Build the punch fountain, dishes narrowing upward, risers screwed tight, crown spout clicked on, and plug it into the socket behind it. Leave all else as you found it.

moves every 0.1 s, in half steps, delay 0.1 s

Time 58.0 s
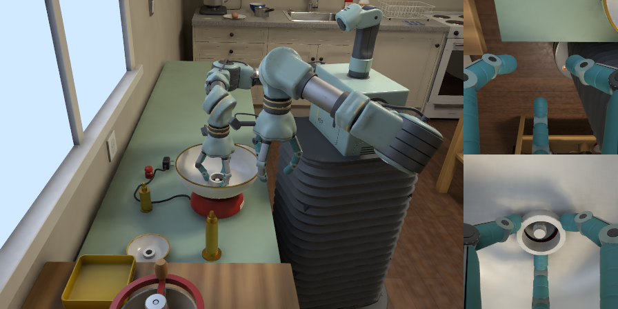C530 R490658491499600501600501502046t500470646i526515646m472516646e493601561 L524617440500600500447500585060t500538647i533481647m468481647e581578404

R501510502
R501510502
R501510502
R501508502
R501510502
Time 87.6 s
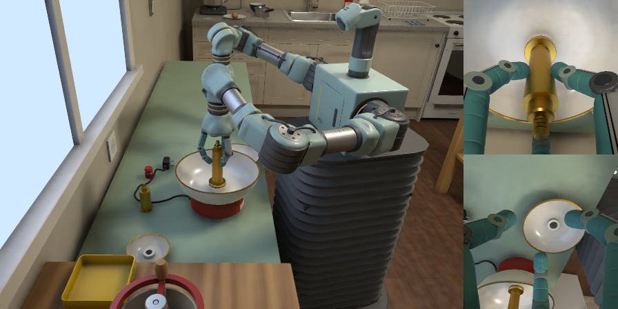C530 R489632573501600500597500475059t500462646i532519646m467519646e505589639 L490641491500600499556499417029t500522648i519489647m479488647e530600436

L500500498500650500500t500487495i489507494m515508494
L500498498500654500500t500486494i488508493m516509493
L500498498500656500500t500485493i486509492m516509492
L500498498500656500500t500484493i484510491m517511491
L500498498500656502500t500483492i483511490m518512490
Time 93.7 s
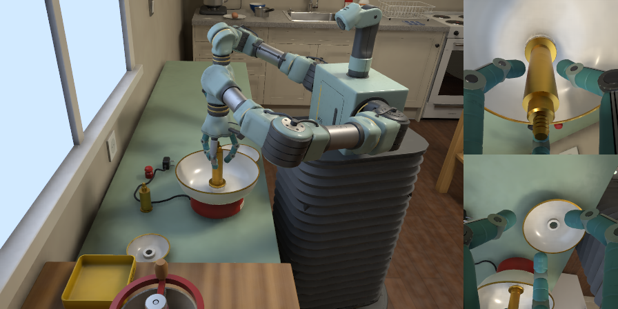C530 R489632573501600500597499475059t500462646i532519646m467519646e505589640 L490642491500600500480500402039t500528647i524486646m476487647e531596435

hold
L502498500500506500500t500494500i496502500m504502500
L502498499500514500500
L502498499500532500500t500494500i496502500m504502500
L502498499500552502500t500494500i496502500m504502500
L502498499500584502500t500499499i496502500m504502500
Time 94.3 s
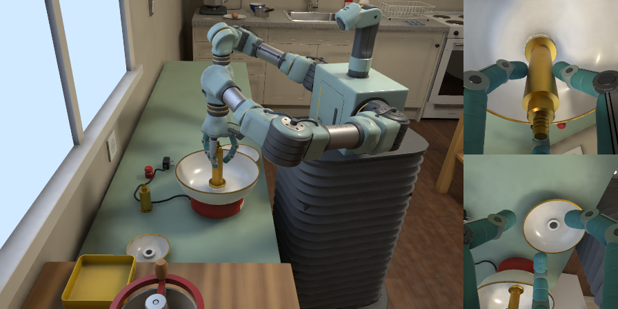C530 R489632573501600500597499475059t500462646i532519646m467519646e505589640 L490642491500600500474500403031t500523647i520488646m479488647e531595435

L502498500500614502500t500500499i499501500m501500500
L502500500500634500500t500487494i486509493m515508492
L502502500500642500500t500475487i473517482m529515481
L502502499500646500500t500467481i465522471m537520471
L502500499500646500500t500469481m536519472
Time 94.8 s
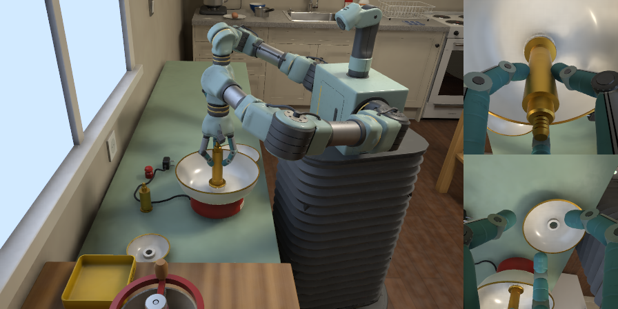C530 R489632573501600500597499475059t500462646i532519646m467519646e505589640 L490642491500600500415500447026t500520646i518488646m481490646e532591435

L504500499500646500500t500470482
L504502499500646500500
L504502499500646500500
L502504499500646500500
L502504499500646502500e501490504
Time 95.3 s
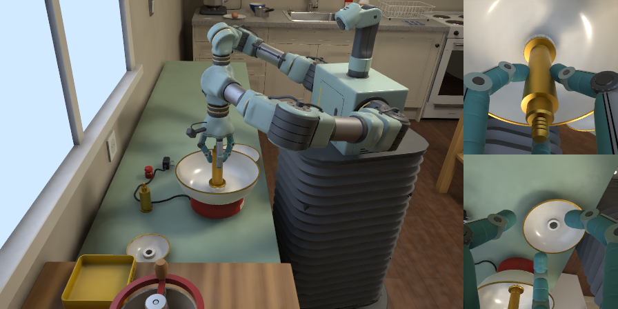C530 R489632573501600500597499475059t500462646i532519646m467519646e505589640 L490643491500600500410499544025t500519646i517488646m482490646e534586435

L502504499500644502500
L502504499500628502500
L502504499500606500500
L502504499498580500500
L502504499500558500500
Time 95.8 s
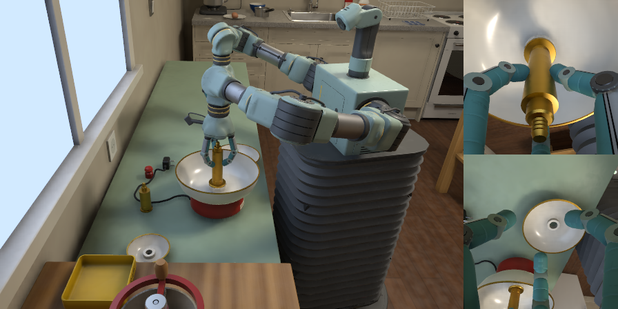C530 R489632573501600500597500475059t500462646i532519646m467519646e505589639 L490643491499600501482499598025t500519646i517488646m482490645e535583436

L502504499500536500500i467524472m536518473
hold
hold
hold
hold
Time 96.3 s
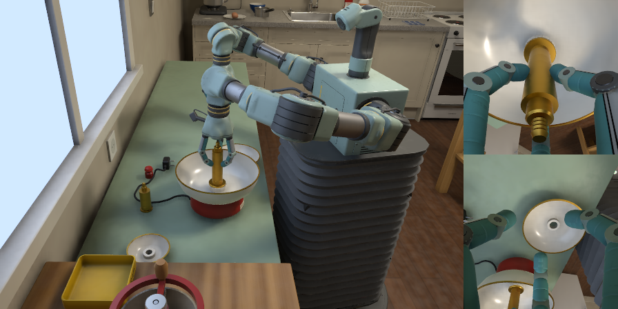C530 R489632573501600500597500475059t500462646i532519646m467519646e505589639 L490643491500600501509499600025t500519646i518488646m482490645e535582436

L500504498500514500500
L500504498500530500500
L500504498500542500500
L500504498498546501500
L500506500500548502500
